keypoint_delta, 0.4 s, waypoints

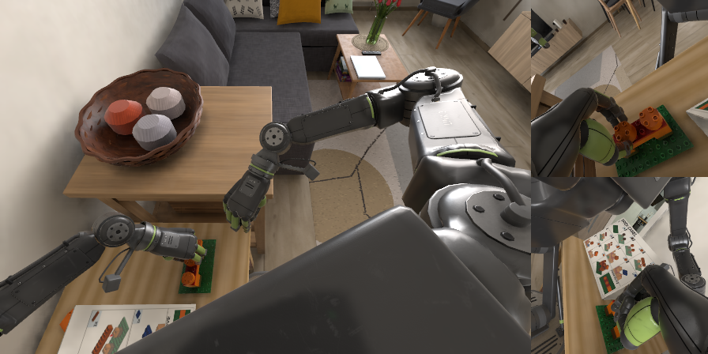R -46 496 167, -14 94 -30, -52 -33 -79, 0, tips 21 44 80, 17 48 125, 6 43 74, -10 40 67, -22 39 60. L -213 628 121, 1 100 -5, -100 1 -2, 24, tips 15 -25 124, 24 -65 125, 6 -64 125, -10 -43 56, -22 -42 51. Base. Head -26 58. Camera 1423, 0 85 53, 100 0 0

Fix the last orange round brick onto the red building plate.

R500500500t500500500i500499500m500500500r500500500l500500500 L500505500515499500484499500t502476492i498512496m499510495r500500500l501501501 B500500500
